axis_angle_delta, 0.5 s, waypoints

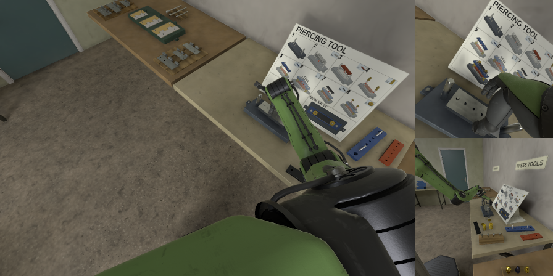R 502 -503 78, 0 0 -100, 35 -94 0, 63, tips 15 8 124, 23 85 125, 6 85 125, -10 40 66. Base. Camera 113 -25 731, 48 -19 -86, -37 -93 0

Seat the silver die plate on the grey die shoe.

position: 1.6 0.7 1.3; rotation: 0.93 -0.35 0.13 0.8; gripper: 2.9; thumb: 0.0 1.8 0.0; index: 0.0 -2.0 0.0; middle: 0.0 -1.9 0.0; ring: 0.0 0.0 0.0
base: 0.0 0.0 0.0
